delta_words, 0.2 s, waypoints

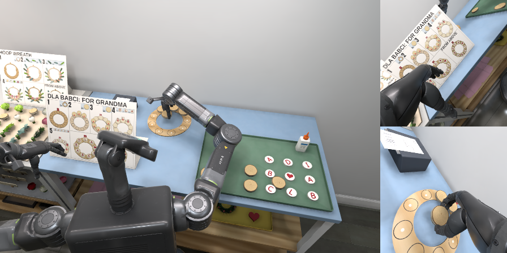R -127 820 917, 0 100 0, -31 1 95, 50, tips 15 14 125, 24 79 126, 6 78 125, -10 43 56, -22 42 51. L -538 734 531, 3 100 3, -52 4 -86, 96, tips 15 12 123, 21 -106 124, 4 -106 125, -13 -107 122, -28 -104 102. Base. Camera 880, -1 71 70, 100 1 0

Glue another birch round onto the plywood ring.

R left 53 down 7 away 25 ccw 1 close 14t501512499i500494499m500495499r500500500l500500500 L right 0 tipaway 0 B500500500
